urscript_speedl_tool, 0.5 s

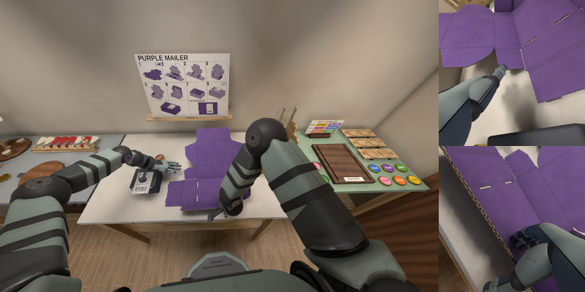R 19 704 242, 4 99 -17, -25 17 95, 71, tips 13 -3 104, 17 82 105, 4 79 105, -10 83 102. L -287 679 396, -11 99 -7, -84 -13 -53, 24, tips 46 -87 63, 22 -118 85, 4 -129 86, -15 -122 82. Base. Camera 725, 0 75 66, 100 0 0

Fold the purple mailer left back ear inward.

speedl(in_tool([0.000, 0.000, 0.000, 0.00, 0.00, 0.00]), a=5) # right
rq_move(9) # right
set_thumb([0.000, 0.000, 0.000]) # right
set_index([0.001, -0.002, 0.001]) # right
set_middle([-0.001, 0.006, -0.002]) # right
set_ring([0.000, 0.000, 0.000]) # right
speedl(in_tool([0.029, -0.054, 0.036, -0.01, 0.00, -0.01]), a=5) # left
rq_move(179) # left
set_thumb([0.000, 0.000, 0.000]) # left
set_index([0.000, 0.000, 0.000]) # left
set_middle([0.000, 0.000, 0.000]) # left
set_ring([0.000, 0.000, 0.000]) # left
set_base([0.000, 0.000, 0.000])
